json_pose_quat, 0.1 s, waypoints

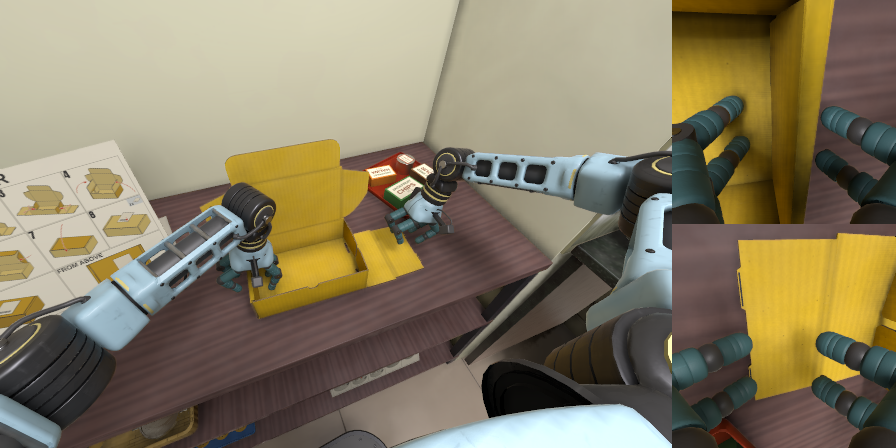R 457 -375 32, 4 34 -94, 10 93 35, 40, tips 19 -28 112, 19 28 113, -19 28 112, -19 -28 112. L 499 -3 26, 2 18 -98, 11 98 18, 54, tips 19 32 116, 19 -38 133, -19 -37 133, -19 32 116. Base. Camera 120 -32 575, 61 -29 -74, -42 -91 0
{"right": {"position": [0.457, -0.375, 0.032], "rotation": [0.012, 0.053, 0.983, 0.175], "gripper": 0.040, "thumb": [0.019, -0.028, 0.112], "index": [0.019, 0.028, 0.113], "middle": [-0.019, 0.028, 0.112], "ring": [-0.019, -0.028, 0.112]}, "left": {"position": [0.499, -0.003, 0.026], "rotation": [0.007, 0.056, 0.994, 0.093], "gripper": 0.054, "thumb": [0.019, 0.032, 0.116], "index": [0.019, -0.038, 0.133], "middle": [-0.019, -0.037, 0.133], "ring": [-0.019, 0.032, 0.116]}, "base": [0.000, 0.000, 0.000]}

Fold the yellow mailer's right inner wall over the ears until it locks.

{"right": {"position": [0.458, -0.376, 0.030], "rotation": [0.011, 0.054, 0.983, 0.175], "thumb": [0.019, -0.028, 0.113], "middle": [-0.019, 0.029, 0.113]}, "left": {"position": [0.497, -0.010, 0.009], "rotation": [0.004, 0.056, 0.992, 0.111], "gripper": 0.091, "index": [0.019, -0.075, 0.125], "middle": [-0.019, -0.076, 0.124]}}
